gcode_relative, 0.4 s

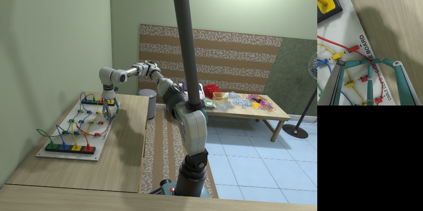R 467 -347 31, 0 0 -100, -38 93 0, 15, tips 0 -14 199, 12 7 199, -12 7 200. Base. Camera 466 718 732, -25 -83 -49, -97 24 8

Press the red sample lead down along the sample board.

G91 G1 X-0.1 Y0.2 Z-1.1 A0.0 B0.0 C0.0 S0.0
M100 (thumb) 0.0 6.3 0.0
M100 (index) -4.5 -3.1 0.0
M100 (middle) 5.6 -3.4 0.1
